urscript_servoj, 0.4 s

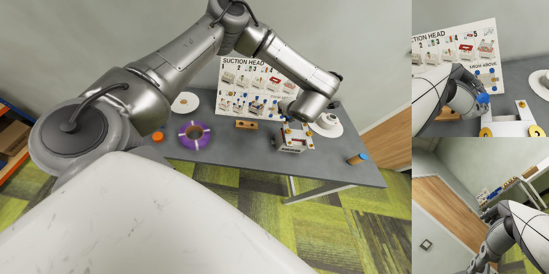R joints 164 91 113 140 -61 -89 -116, 378 -479 326, 94 30 -17, 31 -95 6, 104, tips 9 -10 133, 25 112 135, 7 113 135, -11 113 131. L joints 94 30 -96 89 -126 78 -37, 678 3 142, 29 -25 -92, -69 -73 -2, 17, tips 16 -34 134, 26 -69 135, 6 -66 135, -11 -47 60. Torso joints 784. Base. Head 38 57. Camera 110 41 620, 43 34 -84, 62 -79 0
servoj([2.8694, 1.5840, 1.9697, 2.4424, -1.0636, -1.5505, -2.0231]) # right
rq_move(0) # right
set_thumb([0.009, -0.010, 0.133]) # right
set_index([0.025, 0.112, 0.135]) # right
set_middle([0.007, 0.113, 0.135]) # right
set_ring([-0.011, 0.113, 0.131]) # right
servoj([1.6459, 0.5174, -1.6761, 1.5598, -2.2016, 1.3611, -0.6425]) # left
rq_move(212) # left
set_thumb([0.016, -0.034, 0.134]) # left
set_index([0.026, -0.069, 0.135]) # left
set_middle([0.006, -0.066, 0.135]) # left
set_ring([-0.011, -0.047, 0.060]) # left
set_torso([0.784])
set_base([0.000, 0.000, 0.0000])
set_head([0.6641, 0.9869])

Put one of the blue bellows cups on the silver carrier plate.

servoj([2.8695, 1.5841, 1.9704, 2.4429, -1.0630, -1.5502, -2.0242]) # right
servoj([1.6380, 0.5009, -1.6890, 1.5564, -2.2178, 1.3701, -0.6309]) # left
rq_move(249) # left
set_thumb([0.012, -0.044, 0.132]) # left
set_index([0.025, -0.064, 0.134]) # left
set_middle([0.006, -0.064, 0.134]) # left
set_head([0.6623, 0.9869])
